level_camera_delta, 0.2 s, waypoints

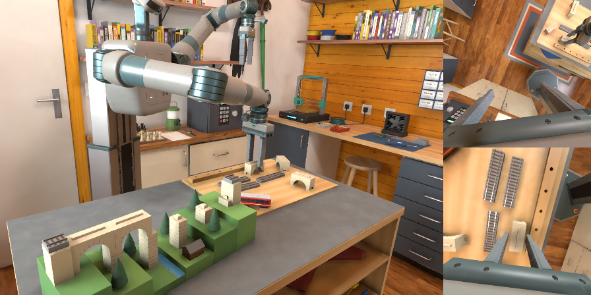R 153 415 1183, 0 100 0, -64 0 77, 47. L 123 36 1612, 0 100 0, -35 0 -94, 128. Base. Camera 470, 1 29 96, 100 -4 0

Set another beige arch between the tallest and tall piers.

R500515500500500500500 L500500500 B500500500
